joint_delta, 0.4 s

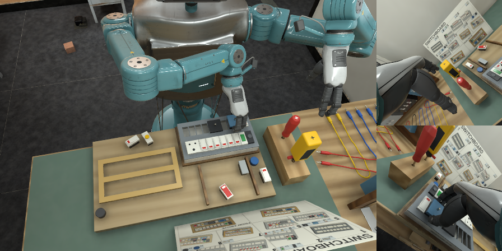R joints 119 -11 -94 109 69 -94 114, 376 126 90, 0 0 -100, 99 10 0, 40, tips 16 19 125, 21 73 125, 4 74 125. L joints 104 65 -40 123 87 -112 51, 431 309 279, 0 0 -100, -100 0 0, 96, tips 15 12 123, 21 -106 124, 4 -106 125. Torso joints 208. Camera 842 -78 854, -51 5 -86, 9 100 0

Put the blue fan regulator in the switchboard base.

R481499500501483490500485t501521495i500485497m500494498 L502499500499501499500500
